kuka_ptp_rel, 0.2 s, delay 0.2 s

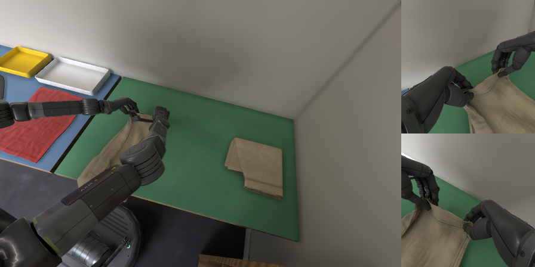R joints 79 14 -129 48 57 4 71, 669 -73 70, 15 34 -93, 92 30 26, 0, tips 16 43 122, 21 57 125, 3 54 125, -12 51 122, -27 53 109. L joints 52 21 -72 63 20 -21 73, 643 40 72, 25 -46 -85, -96 2 -29, 1, tips 15 -39 124, 20 -55 126, 4 -54 125, -12 -48 122, -28 -49 109. Torso joints 377. Base. Camera 193 -474 885, 52 15 -84, 44 -89 11

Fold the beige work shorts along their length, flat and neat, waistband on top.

R: PTP_REL {A1 0.00, A2 -0.11, A3 -0.26, A4 -0.13, A5 0.02, A6 0.13, A7 0.24}
L: PTP_REL {A1 0.11, A2 -0.12, A3 -0.16, A4 -0.31, A5 0.20, A6 0.14, A7 -0.06}
L: GRIP(0.0)
